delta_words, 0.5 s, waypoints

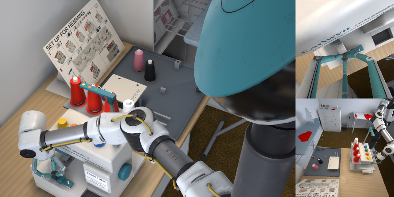R -338 1354 927, 5 99 9, 5 9 -99, 17, tips 0 -15 200, 13 6 199, -13 9 200. Base. Camera 2243, 0 72 69, 100 0 0

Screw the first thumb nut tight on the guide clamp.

R right 1 down 3 away 1 tipaway 4 cw 74 tipleft 7 open 1t500500500i500502502m499497501 B500500500
